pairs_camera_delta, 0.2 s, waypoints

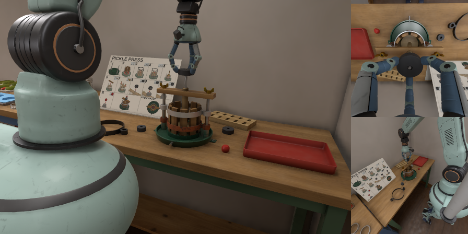R 40 -172 831, -2 95 33, -59 -27 76, 50, tips 0 -32 146, 29 17 146, -28 16 146. Base. Camera 366, 2 -95 -32

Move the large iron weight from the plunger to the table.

position x=+1 y=-29 z=-11 rotation rx=-0.1 ry=+0.0 rz=+0.0 grip=-14 thumb thumb_x=+0 thumb_y=+12 thumb_z=-4 index index_x=-16 index_y=-9 index_z=-6 middle middle_x=+15 middle_y=-9 middle_z=-6 | base forward=+0 left=+0 turn_left=+0.0
